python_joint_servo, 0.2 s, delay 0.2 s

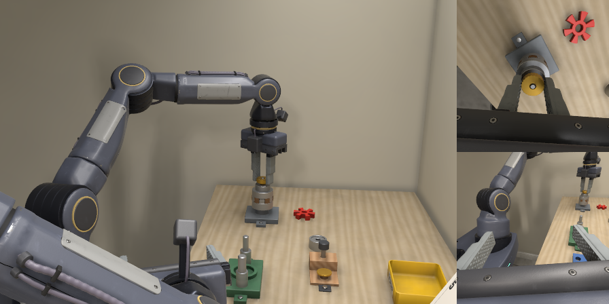R joints 20 26 20 106 47 88 53, 353 -61 203, -38 92 -12, 92 39 2, 110. L joints 72 34 60 66 -48 88 -141, 416 572 108, 0 0 -100, 85 -52 0, 31. Torso joints 444. Base. Camera 550 -707 560, -16 94 -29, 99 17 0
right.servo_j([0.356, 0.456, 0.347, 1.848, 0.819, 1.536, 0.927])
right.gripper.move(0.110)
left.servo_j([1.254, 0.600, 1.052, 1.155, -0.844, 1.528, -2.459])
left.gripper.move(0.031)
torso.move(0.444)
base.move(0.000, 0.000, 0.000)

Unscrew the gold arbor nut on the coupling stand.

left.servo_j([1.246, 0.594, 1.032, 1.154, -0.833, 1.522, -2.370])
left.gripper.move(0.000)
